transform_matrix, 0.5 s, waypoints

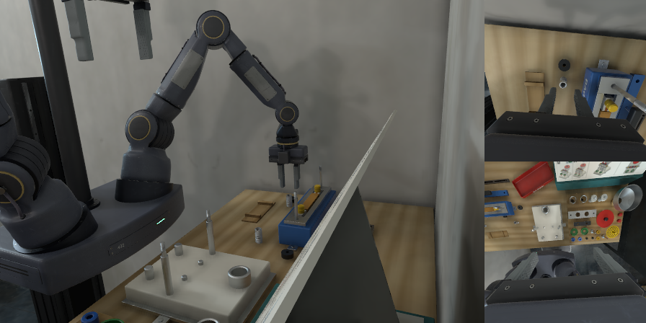R 360 -182 478, 0 0 -100, 0 -100 0, 110. L 407 406 79, 0 0 -100, 100 -1 0, 35. Base. Camera 765 -595 445, -44 86 -26, 90 44 -7
right matrix: 1.000 0.000 -0.002 0.360 0.000 -1.000 -0.001 -0.182 -0.002 0.001 -1.000 0.478; gripper: 0.110
left matrix: 0.009 1.000 0.002 0.407 1.000 -0.009 -0.002 0.406 -0.002 0.002 -1.000 0.079; gripper: 0.035
base: 0.000 0.000 0.000

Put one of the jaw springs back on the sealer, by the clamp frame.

right matrix: 1.000 0.000 -0.001 0.360 0.000 -1.000 -0.001 -0.182 -0.001 0.001 -1.000 0.478
left matrix: 0.008 1.000 0.001 0.403 1.000 -0.008 0.000 0.412 0.000 0.001 -1.000 0.069
